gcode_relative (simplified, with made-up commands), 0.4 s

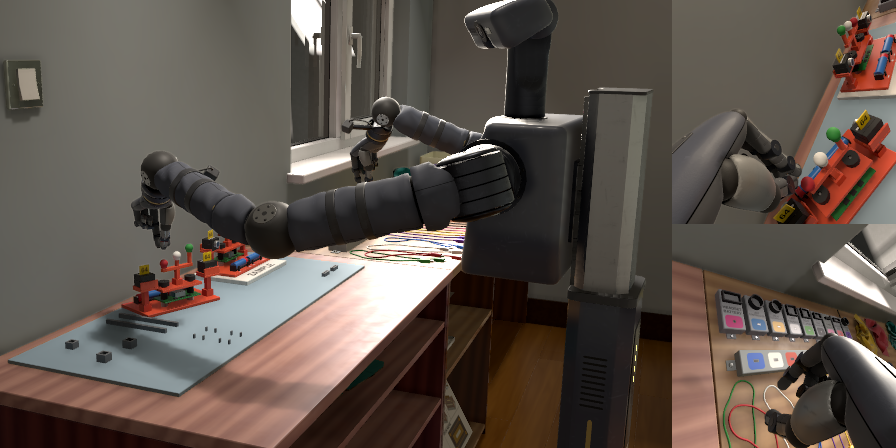R 577 -493 211, -5 -8 -100, 81 -58 1, 13, tips 15 27 124, 15 66 126, 7 44 74, -10 40 66, -22 39 60. L 755 123 158, 10 -18 -98, -75 64 -19, 0, tips 14 -40 124, 23 -48 125, 6 -49 124, -10 -41 61, -22 -40 55. Base. Camera -281 1438 551, 43 -88 -21, -90 -44 2

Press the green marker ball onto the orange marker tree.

T1 G91 G1 X-3.6 Y-4.4 Z-0.5 A0.0 B0.0 C-0.5 S12.0
T2 G91 G1 X1.3 Y-7.3 Z0.2 A0.0 B0.1 C-0.6 S0.0
M100 (base) 0.0 0.0 0.1
